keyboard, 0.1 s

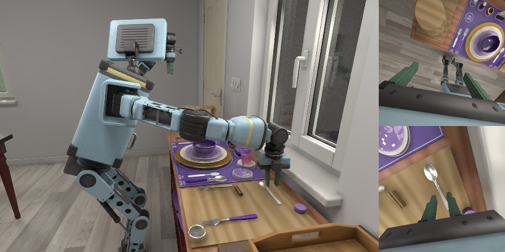R 327 462 736, 6 100 2, 100 -6 -5, 25. L -126 54 1418, 0 100 0, 28 0 -96, 110. Base. Camera 524, 0 29 96, 100 1 0

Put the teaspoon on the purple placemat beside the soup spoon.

R> a1 f1 q3 j1 x3
